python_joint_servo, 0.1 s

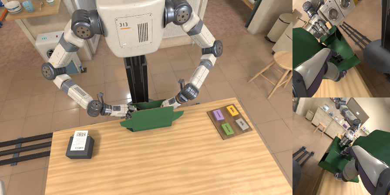R joints -4 48 -38 110 97 -44 -81, 298 -104 872, 2 39 -92, 4 92 39, 60, tips 15 10 124, 24 84 125, 6 86 125, -10 41 66, -21 40 59. L joints 2 45 -41 112 66 -60 -58, 309 139 846, 0 0 -100, 4 100 0, 27, tips 16 -28 123, 23 -70 125, 6 -70 125, -10 -41 63, -22 -39 57. Torso joints 846. Base. Camera 804 -64 1762, -56 8 -82, 19 98 -4
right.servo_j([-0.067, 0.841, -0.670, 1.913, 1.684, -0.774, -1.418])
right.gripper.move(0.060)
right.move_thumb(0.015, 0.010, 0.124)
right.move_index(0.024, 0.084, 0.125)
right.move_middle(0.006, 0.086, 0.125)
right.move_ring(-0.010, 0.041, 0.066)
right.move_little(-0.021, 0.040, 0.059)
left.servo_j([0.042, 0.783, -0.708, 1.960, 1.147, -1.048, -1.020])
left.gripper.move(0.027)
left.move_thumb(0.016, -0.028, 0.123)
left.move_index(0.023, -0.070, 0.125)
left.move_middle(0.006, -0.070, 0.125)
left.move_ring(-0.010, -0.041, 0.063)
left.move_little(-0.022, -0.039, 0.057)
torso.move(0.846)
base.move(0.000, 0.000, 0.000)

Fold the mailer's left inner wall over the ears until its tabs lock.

right.servo_j([-0.057, 0.838, -0.686, 1.903, 1.652, -0.776, -1.394])
right.gripper.move(0.044)
right.move_index(0.023, 0.081, 0.125)
right.move_middle(0.006, 0.077, 0.126)
left.servo_j([0.043, 0.793, -0.701, 1.966, 1.160, -1.052, -1.022])
left.gripper.move(0.011)
left.move_thumb(0.016, -0.029, 0.123)
left.move_index(0.023, -0.064, 0.125)
left.move_middle(0.006, -0.067, 0.124)
left.move_little(-0.021, -0.039, 0.057)
